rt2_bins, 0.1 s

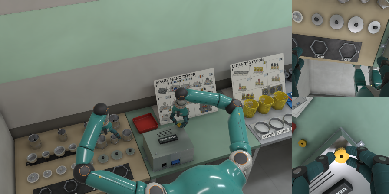R 504 -123 1011, -1 -1 -100, -70 -71 1, 17, tips 0 -17 145, 12 17 146, -12 17 146. L 484 328 1085, 0 0 -100, 0 -100 0, 126, tips 0 75 145, 12 -74 147, -12 -74 147. Base. Camera -549 521 2346, 68 -28 -68, -39 -92 -1

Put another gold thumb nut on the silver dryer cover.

0 128 128 126 128 128 128 249 128 128 128 128 128 128 128 128 128 128 128 128 128 128 128 0 128 128 128 128 128 128 128 128 128 128 128 128
